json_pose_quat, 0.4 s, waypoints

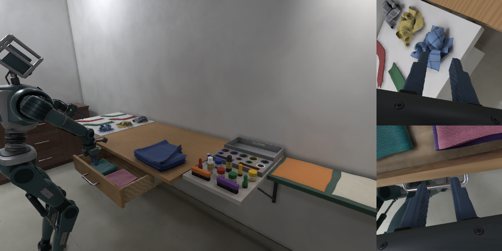R 249 -378 862, 17 22 -96, 1 -98 -22, 30. L 452 282 1002, 79 -18 -58, -61 -29 -74, 29. Base. Camera -163 -1512 1403, 71 64 -29, 67 -74 -1
{"right": {"position": [0.249, -0.378, 0.862], "rotation": [0.109, -0.991, 0.003, -0.083], "gripper": 0.030}, "left": {"position": [0.452, 0.282, 1.002], "rotation": [0.202, -0.690, 0.560, -0.411], "gripper": 0.029}, "base": [0.000, 0.000, 0.000]}

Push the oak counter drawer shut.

{"right": {"position": [0.226, -0.348, 0.844], "rotation": [0.123, -0.990, 0.000, -0.073]}}
